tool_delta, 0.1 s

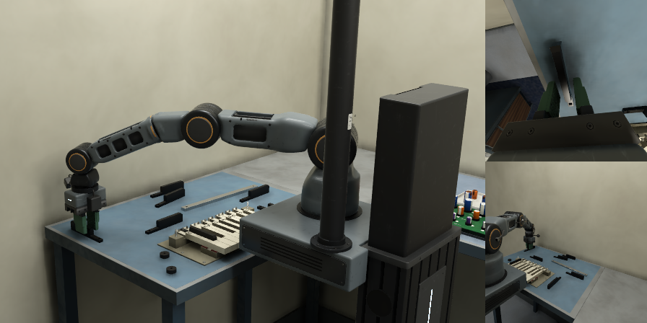R -400 707 1643, 0 100 0, 66 0 75, 26. Base. Camera 735, 1 30 95, 100 -2 0

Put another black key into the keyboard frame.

R500500500500500500474
